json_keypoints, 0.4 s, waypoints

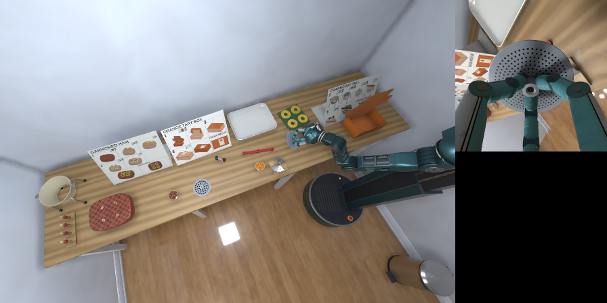R 636 -221 240, 56 -22 -80, -39 78 -49, 15, tips 0 -16 152, 13 8 152, -14 8 152. Base. Camera 1038 307 1293, 1 -40 -92, -100 2 -2
{"arm": {"points": [568.2, -194.4, 335.3, 642.4, -234.3, 248.1, 628.7, -207.2, 231.0], "thumb": [0.0, -16.1, 151.9], "index": [13.3, 7.7, 152.1], "middle": [-13.8, 8.0, 151.9]}, "base": [0.0, 0.0, 0.000]}

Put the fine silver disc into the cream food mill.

{"arm": {"points": [569.9, -194.9, 334.9, 640.5, -229.9, 243.9, 632.5, -213.9, 233.8], "thumb": [0.0, 4.0, 141.0], "index": [-11.7, -8.3, 134.1], "middle": [10.6, -6.0, 135.5]}, "base": [-47.7, -4.6, 0.199]}
